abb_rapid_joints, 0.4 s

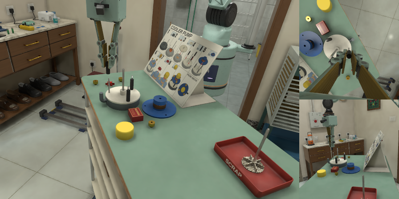R joints 25 39 91 0 50 -31, 789 -351 182, 0 0 -100, 10 -100 0, 14. Torso joints 158. Camera 1507 66 499, -82 -26 -50, -35 93 8
MoveAbsJ [24.8,39.5,90.6,0.0,49.9,-30.5], vmax, fine, tool0;
g_MoveTo 14.4;
Set_torso [157.8];

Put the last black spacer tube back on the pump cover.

MoveAbsJ [25.0,40.2,92.1,0.0,47.6,-30.7], vmax, fine, tool0;
g_MoveTo 0.0;
